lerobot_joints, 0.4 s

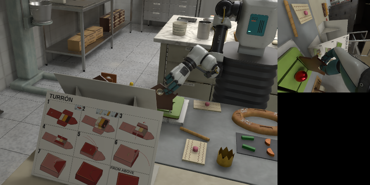R joints 21 -1 101 -28 -75 -25, 540 -331 146, 10 -63 -77, 99 12 3, 3, tips 15 39 124, 24 56 125, 6 57 125, -10 43 56, -22 42 51. Torso joints 429. Base. Camera 1674 -39 730, -83 -31 -46, -38 92 5
{"j1.pos": 21.5, "j2.pos": -1.5, "j3.pos": 100.7, "j4.pos": -28.3, "j5.pos": -74.6, "j6.pos": -24.6, "grip.pos": 3, "thumb_x.pos": 14.8, "thumb_y.pos": 38.7, "thumb_z.pos": 124.4, "index_x.pos": 23.9, "index_y.pos": 56.2, "index_z.pos": 125.1, "middle_x.pos": 6.3, "middle_y.pos": 56.6, "middle_z.pos": 125.2, "ring_x.pos": -10.1, "ring_y.pos": 43.2, "ring_z.pos": 55.7, "little_x.pos": -22.0, "little_y.pos": 42.3, "little_z.pos": 50.7, "t1.pos": 429.5, "forward.pos": 0.0, "left.pos": 0.0, "turn_left.pos": 0.0}

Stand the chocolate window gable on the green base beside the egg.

{"j1.pos": 20.8, "j2.pos": -1.2, "j3.pos": 100.1, "j4.pos": -28.2, "j5.pos": -73.5, "j6.pos": -23.9, "grip.pos": 0, "thumb_x.pos": 16.9, "thumb_y.pos": 57.0, "thumb_z.pos": 117.2, "index_x.pos": 22.0, "index_y.pos": 47.4, "index_z.pos": 121.7, "middle_x.pos": 5.3, "middle_y.pos": 45.6, "middle_z.pos": 119.2, "ring_x.pos": -10.2, "ring_y.pos": 43.5, "ring_z.pos": 55.6, "little_x.pos": -21.7, "little_y.pos": 42.3, "little_z.pos": 50.6, "t1.pos": 429.5, "forward.pos": 0.0, "left.pos": 0.1, "turn_left.pos": 0.0}
